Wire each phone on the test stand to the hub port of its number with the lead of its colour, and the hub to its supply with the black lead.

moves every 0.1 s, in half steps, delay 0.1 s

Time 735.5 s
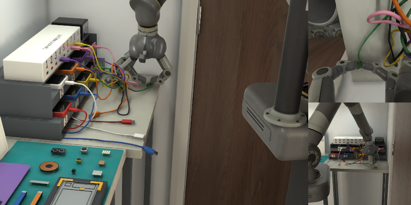C523 R503637612505598520402501521013t500481658i530622659m500517660r470625657e564505560

hold
Ri500506494
Ri500506493
Ri500506493
R498500501i500503497m500499500
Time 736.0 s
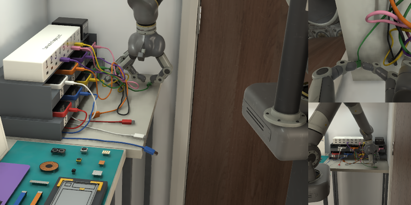C523 R503637613506598520402501521013t500481658i530624658m500517660r470625657e564506560

R491498501t500502499i500500499m500496498r500497502
R488498503t500501500i500501499m500499500r500499500
R491500501t500502499i500501499m500497498r500499501
Rt500501501i500505495m500501501r500502499
Rt500501500i500506494
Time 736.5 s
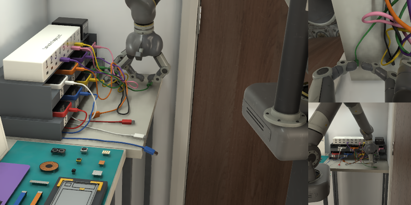C523 R501637613506598520402501521009t500482657i530620661m500514659r470624657e563506561

Ri500507493
Ri500508493
Ri500508492
Ri500509491
Ri500506493
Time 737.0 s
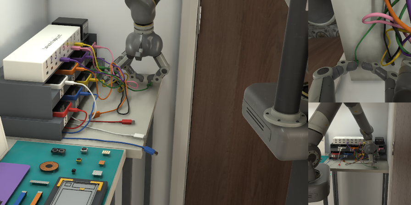C523 R501637613506598520402501521010t500482658i530624658m500515660r470625657e563506561

Ri500507492
hold
Ri500506492
Ri500506492
Ri500507491
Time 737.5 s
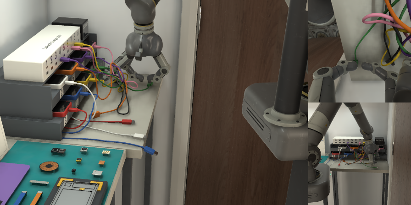C523 R501637613506598520402501521010t500482658i530626656m500515660r470625657e563506561

Ri500508490
Ri500508489
Ri500508489
Ri500508489
Ri500507490
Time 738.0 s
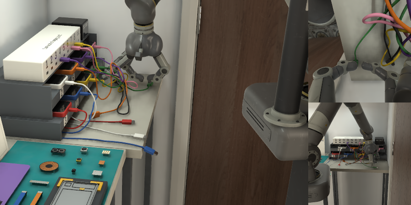C523 R501637613506598520402501521010t500482658i530629652m500515660r470625657e563506561

Ri500507490
Ri500506491
R503500501t500499500i500506491m500501500
R509502499501500502500i500505492
R511504498i500505492
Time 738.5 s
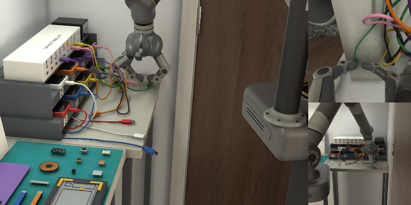C523 R502637613505598520402501521010t500482658i530632650m500515660r470625657e564506560

Ri500504493
Ri500504493
Ri500504494
Ri500504494
Ri500503494
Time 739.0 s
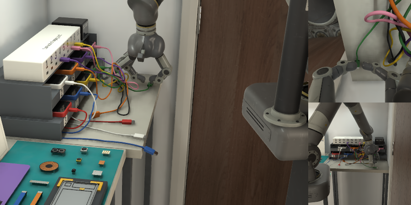C523 R503638613505598521402500521011t500482658i530632649m500516660r470625657e564506560

Ri500503494
Ri500503494
Ri500504494
Ri500504494
Ri500504494
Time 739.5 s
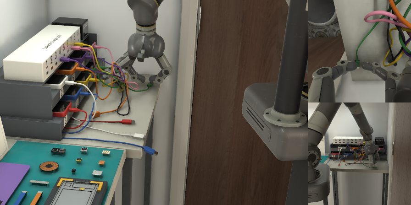C523 R503638613505598520402501521011t500482658i530631650m500516660r470625657e564506560

Ri500504494
Ri500504494
Ri500504494
Ri500499501
R503502501i500497503
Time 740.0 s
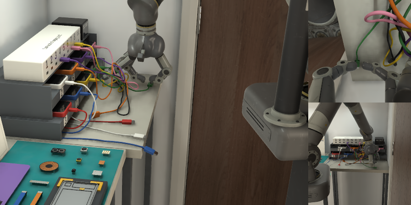C523 R503638613505598520402501521011t500482658i530631651m500516660r470625657e564506560

R504506500499500498500i500497504
R506508499i500498502
R504508500i500499501
R504506500i500499501
R506504499501500502500
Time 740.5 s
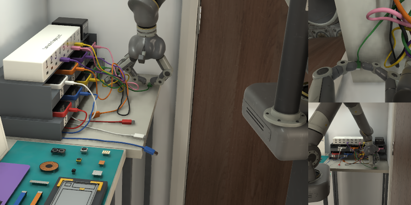C523 R504639613506598520402501521011t500482658i530626656m500516660r470625657e564506561

R504504500500500504500
R504506500501498506500
R503508501503498508500
R500508500503498508500
R502504499501500506500
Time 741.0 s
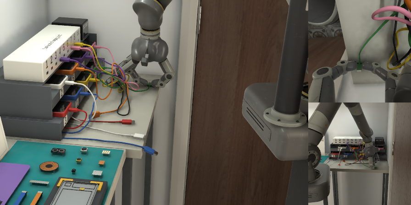C523 R504641613501598521402496520011t500482658i530625657m500516660r470625657e565505561

R500502500
hold
Rt500501501
hold
Rt500503499i500498501m500495497r500499501
Ri500497503r500497502
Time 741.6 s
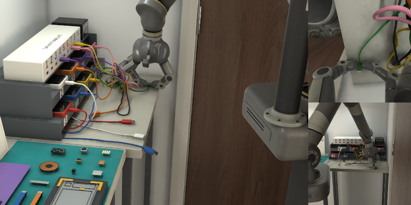C523 R504641613499598522402494520010t500482658i530623658m500515660r470624657e566505561

Ri500495504m500495498r500497503
Ri500495505r500497502
Ri500497502r500495504
Rr500496503
R500498500i500502498r500497503
R500492500i500498502
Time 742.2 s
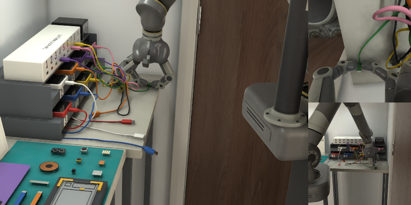C523 R504641613499598522402494520010t500482658i530619662m500515659r470618662e566505561

R504488500
R513488499499498503500t500503499i500496503m500495498r500501499
R519488497500502504500t500504498i500500499m500494497
R527482497501510506500i500501499m500493497r500501499
R530476495501518506500t500505497i500497502m500492496
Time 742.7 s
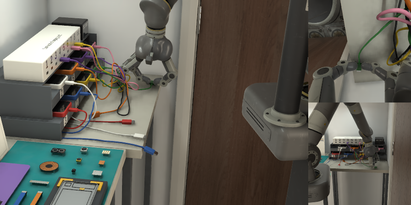C523 R507638612497597522403492521009t500482658i530616664m500514660r470616664e570501558

R532464491501524506500t500506497i500495504r500501499
R524466490501522506500i500494504m500491496
R513482494501512502500t500507497i500496503m500490495
hold
Rt500508496i500497502m500488494r500502498
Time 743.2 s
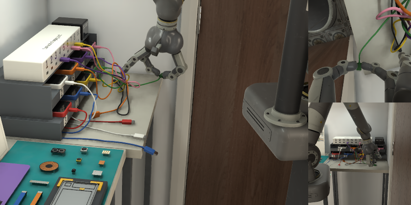C523 R513631611496597524408487536009t500482658i530612667m500514660r470614666e576497553

hold
Rt500509495i500497502m500486493r500502499
hold
Rt500510494i500497502m500485491r500503498
hold
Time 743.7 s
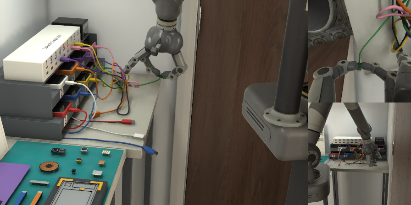C523 R513632611496597524408487536008t500483658i530608669m500514660r470614666e575497553

R501490494501500502500t500511494i500497501m500483490r500499501
R504478488502498503500
R507466481503498505500t500512493i500497502m500482489r500498501
R508458476501498506500
R506450468503494508500t500513492i500496502m500480488r500498501
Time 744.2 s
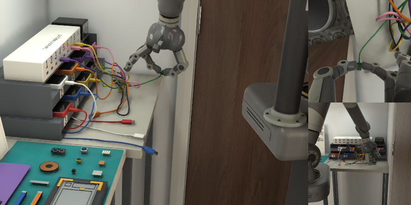C523 R514626608493596526408484535008t500483659i530604671m500514660r470612667e582493548

R503444460501490509500r500495503
R498442452499486510500t500514492i500497501m500479487r500493504
R492442446499482513500t500514491i500498501r500493504
R482446441499476513500t500515491i500497501m500478486r500493504
R473450439497470511500t500515490i500497502m500477485r500493504
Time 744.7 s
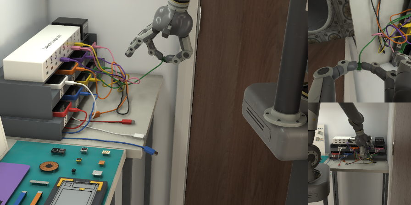C523 R513611595479595525406474522008t500483659i530600674m500514660r470605671e597486534

R461458442497464507500
R450468446498458504500i500497501r500495502
R438476454500448500500
R428484460503440498500i500498501r500497501
R421490472505434497500
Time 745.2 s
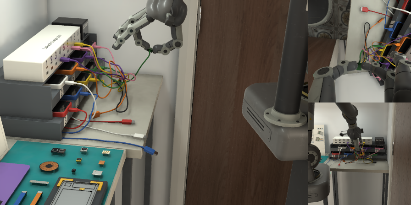C523 R500601580468594514406471483008t500483659i530595676m500514660r470597675e597486533

R417494481507428496500r500498501
R416500491511422495500
R417504495514418496500
R422508499513422494500
R427510504514428496500
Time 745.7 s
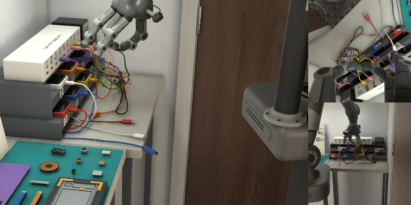C523 R478600575469595500441481422008t500483659i530595676m500514660r470595676e581493548

R435510505514436496500
R446508503513446494500
R459508502512458493500
R469506503512466493500
R481504500508478495500
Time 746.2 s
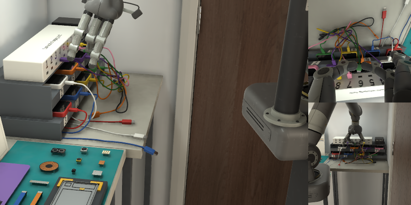C523 R463603576477597497489494401008t500483659i530595676m500514660r470595676e568502557

hold
R500498500
hold
hold
Ri500503498r500503499
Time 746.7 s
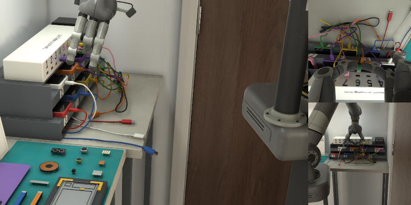C523 R461603576479598498495497400008t500483659i530595676m500514660r470595676e567503557

Ri500514492r500514492
hold
Ri500514492r500514492
Ri500513491r500513491
Ri500513491r500513491
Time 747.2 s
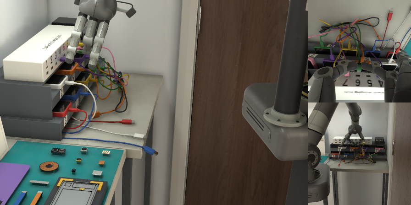C523 R461603576479598498495497400008t500483659i530612667m500514660r470612667e567503557

Ri500511491r500512490
Ri500508494r500509493
Ri500506495r500506495
hold
hold
R490498504
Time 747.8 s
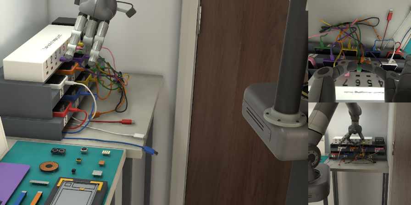C523 R461603576479598498495497400008t500483659i530625656m500514660r470626656e567503557

R482498504
R479500504
R482500502
R487500501
R491502501
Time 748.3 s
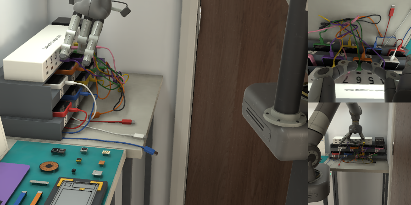C523 R457603577479598498495497400008t500483659i530626656m500514660r470626656e563506559

R493502500
R496502500
hold
hold
hold
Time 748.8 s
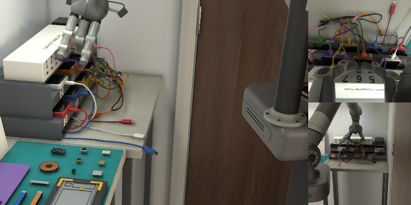C523 R455604577479598498495497400008t500483659i530626656m500514660r470626656e562506559

R502500499
R504498500
hold
R502496499
hold
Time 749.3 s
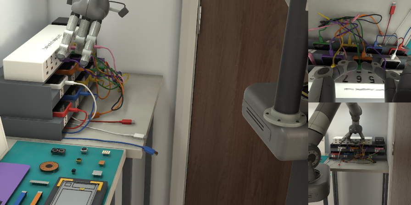C523 R456604577479598498495497400008t500483659i530626656m500514660r470626656e563506559

R500498500
hold
hold
R498500501
hold
R496500500
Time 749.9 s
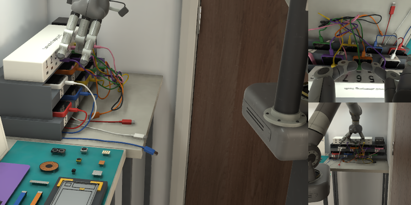C523 R456603577479598498495497400008t500483659i530626656m500514660r470626656e563506559

hold
hold
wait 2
R498500501
R497500499501500502500
R499500498501500513500
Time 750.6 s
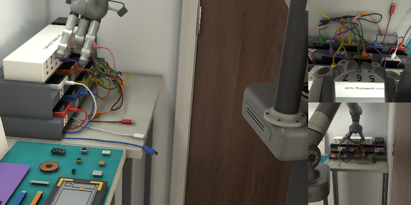C523 R455603577478598498495497400008t500483659i530626656m500514660r470626656e562506559

R502502499503502527500
R502502499505502537500
R502500499506502543500
R502500499507502545500
R502500499506504543500
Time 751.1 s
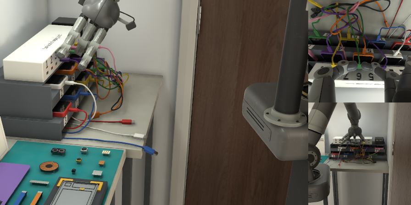C523 R455604577447585503494499400008t500483659i530626656m500514660r470626656e577498557

R502502499506504539500
R502502499507502533500
R500500500504500521500
hold
hold
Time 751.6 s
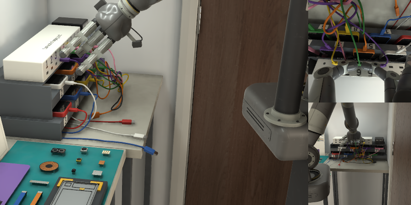C523 R455604577428569507491501400008t500483659i530626656m500514660r470626656e583497560

R497500499500500500500
hold
hold
hold
R494500499t500504498i500498501m500496498r500498501
R490500499500498500500t500510495i500494505m500487493r500495504
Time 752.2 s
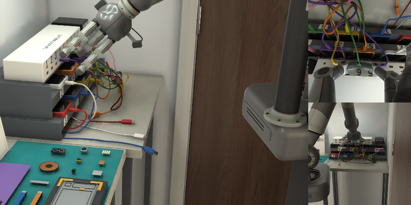C523 R455604577428569507491500400008t500483659i530625656m500514660r470625656e583497560

R484502501497494499500t500515491i500493506m500479487r500492507
R479502501496490500500t500517490i500492506m500476485r500492506
R478502502496488500500i500492506r500494505
R476500503496488500500i500492506r500495504
Ri500492505r500497502
